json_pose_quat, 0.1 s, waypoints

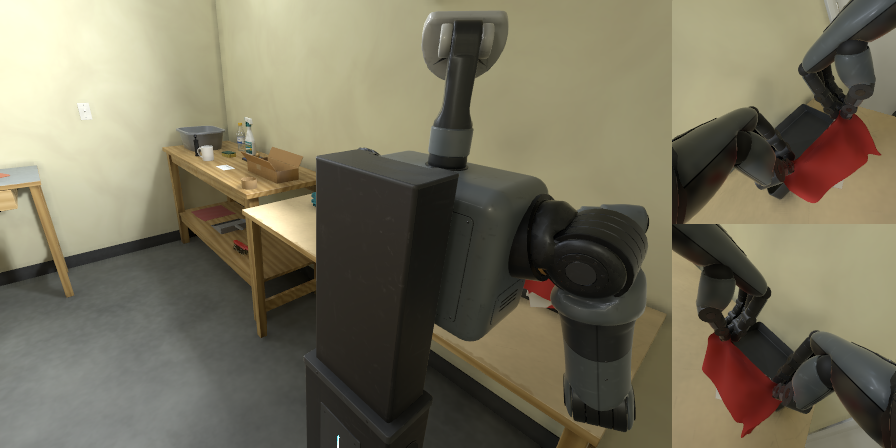R 531 -130 1007, 11 13 -99, 96 25 14, 0, tips 17 32 123, 23 47 124, 6 45 124, -13 47 121. L 534 -20 1007, 12 -13 -98, -95 26 -15, 0, tips 16 -34 122, 23 -46 123, 6 -44 123, -13 -47 121. Base. Camera -461 -309 1448, 61 69 -40, 76 -65 2
{"right": {"position": [0.531, -0.130, 1.007], "rotation": [0.005, 0.606, 0.791, 0.084], "gripper": 0.000, "thumb": [0.017, 0.032, 0.123], "index": [0.023, 0.047, 0.124], "middle": [0.006, 0.045, 0.124], "ring": [-0.013, 0.047, 0.121]}, "left": {"position": [0.534, -0.020, 1.007], "rotation": [0.006, -0.600, 0.795, -0.088], "gripper": 0.000, "thumb": [0.016, -0.034, 0.122], "index": [0.023, -0.046, 0.123], "middle": [0.006, -0.044, 0.123], "ring": [-0.013, -0.047, 0.121]}, "base": [0.000, 0.000, 0.000]}

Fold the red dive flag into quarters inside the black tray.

{"right": {"position": [0.532, -0.129, 1.016], "rotation": [0.030, 0.606, 0.794, 0.042], "thumb": [0.021, 0.065, 0.108], "index": [0.022, 0.027, 0.114], "middle": [0.006, 0.038, 0.118]}, "left": {"position": [0.534, -0.021, 1.004], "rotation": [-0.025, -0.596, 0.793, -0.123], "thumb": [0.021, -0.064, 0.108], "index": [0.022, -0.027, 0.113], "middle": [0.006, -0.038, 0.118], "ring": [-0.012, -0.047, 0.121]}, "base": [0.000, 0.000, 0.001]}
